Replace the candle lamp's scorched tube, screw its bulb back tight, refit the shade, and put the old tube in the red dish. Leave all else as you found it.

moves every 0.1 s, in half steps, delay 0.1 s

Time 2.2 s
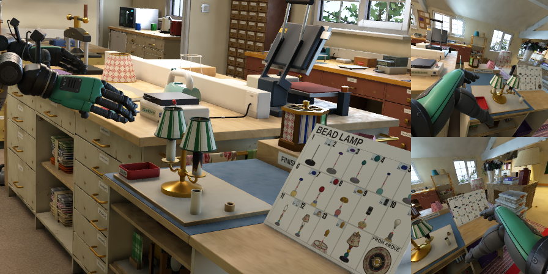C513 R450567569541565564591475467096t515488623i521606624m504606625r487607622l472604602e368617553 L397567715563558449425528440096t515512623i521394624m504394625r487393622l472396602e289608721

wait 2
Ri501500500r500489501l500498501
Ri502500500m501500500r500458494l502476507
Ri502500500m502500500r502437467l506446496
Rm502500500r503450448l507440468
Rl505463455
Rr501497480l501490465
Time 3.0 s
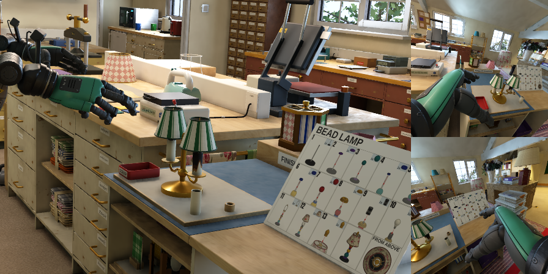C513 R450567569541565564591475467096t515488623i523605624m506606625r489542590l477549597e368617553 L397567715563558449425528440096t515512623i521394624m504394625r487393622l472396602e289608721

Rl500500486
Rr500501495l500501494
hold
Rr500500498 Li501500500r500511501l500502501
Rr500500499 Li502500500m501500500r500542494l502524507
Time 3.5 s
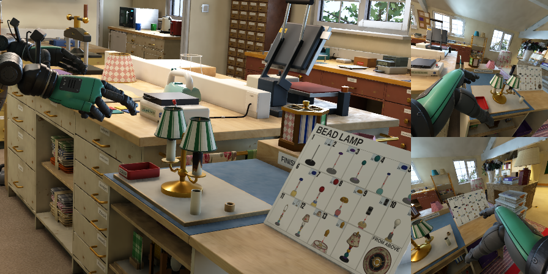C513 R450567569541565564591476467096t515488623i523606624m506606625r490540567l478539560e368617553 L397567715563558449425528440096t515512623i521394624m504394625r487393622l472396602e289608721

Li502500500m502500500r502563467l506554496
Lr503550448l507560468
Ll505537455
Ll501510465
Ll500500486
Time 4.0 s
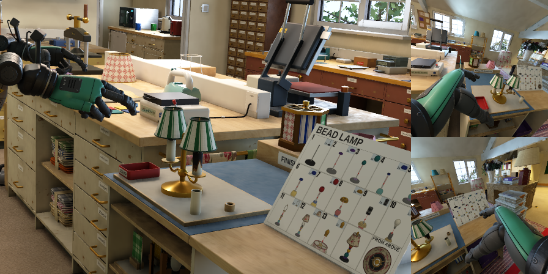C513 R450567569541565564591476467096t515488623i523606624m506606625r490540566l479539560e368617553 L397567715563558449425528440096t515512623i523394624m506394625r490461574l479462576e289608721

Lr500499495l500499494
R501500502
R502498506502498499500 Lr500500498
R505496516504496499500 Lr500500499
R511496528507492500500e517502508
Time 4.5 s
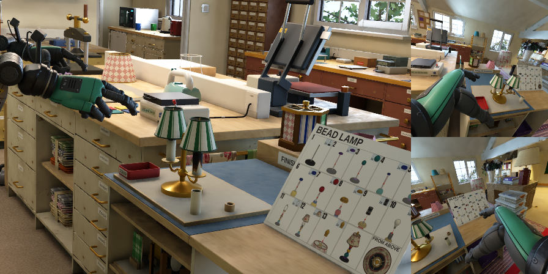C513 R450567569541564565591475467096t515488623i523606624m506606625r490540566l479539560e368617553 L397567715563558449425528440096t515512623i523394624m506394625r490460567l479461560e288608721

R516494539509488499500e528504513
R518490553511486498500e534506516
R519486564513482498500e538504518
R520482578514480500500e546502522
R519476588516476499500e551500526
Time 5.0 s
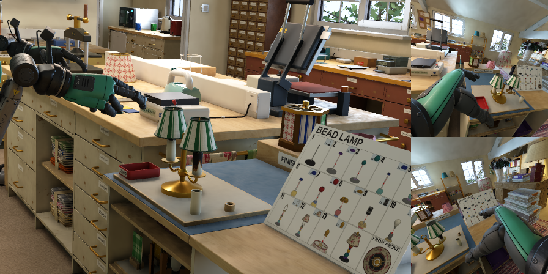C513 R454565580534558574594477475096t515488623i523606624m506606625r490540566l479539560e375618556 L397567715563558449425528439096t515512623i523394624m506394625r490460566l479461560e289608721

R516472597516474499500e555500529
R511466608516472499500e560496532
R505460617515470497500e564492535
R497456622513466498500e567488537
R488452628512466500500e569482539
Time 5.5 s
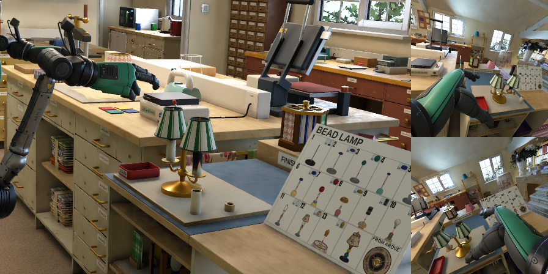C513 R457557606516548587597479494096t515488623i523606624m506606625r490540566l479539560e389617563 L397567715563558449425528439096t515512623i523394624m506394625r490460566l479461560e288607721

R476450631509466499500e570476540
R465450633506464498500e568472541
R455452632503464498500e567466540
R446454629499466498500e566460538
R438462624496470498500e563456538
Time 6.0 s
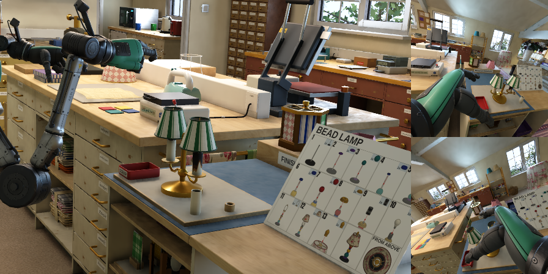C513 R450545639488542590595478523096t515488623i523606624m506606625r490540566l479539560e407611572 L397567715563558449425528439096t515512623i523394624m506394625r490460566l479461560e288607721

R431470617492472498500
R430480611488474496500
R428490602485476495500e551444526
R432502593483480497500e546442522
R435512583482484498500e540442517
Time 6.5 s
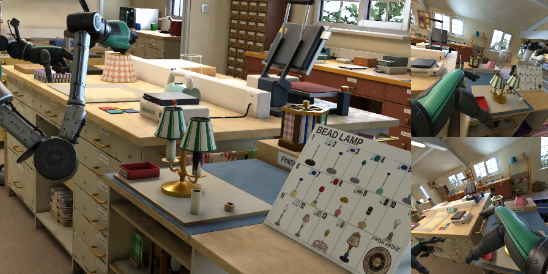C513 R433539668469550581586479547096t515488623i523606624m506606625r490540566l479539560e422598580 L397567715563558449425528439096t515512623i523394624m506394625r490460566l479461560e289608721

R443522573479488497500e538440514
R451530564478492495500e533440510
R461540554478496495500e529444505
R472544545478500495500e524446501
R483548535479502497500e519448497
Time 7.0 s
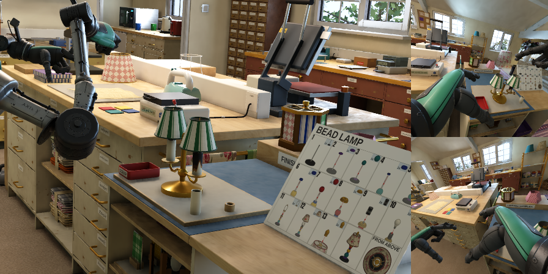C513 R420546685463565567581487558096t515488623i523606624m506606625r490540566l479539560e431583583 L397567715563558449425528439096t515512623i523394624m506394625r490460566l479461560e288608721

R492548527481506496500e516450495
R499550520481508496500e513454494
R507548514482508498500e510458493
R511544509484508498500e508462490
R515542505486510497500e507466488
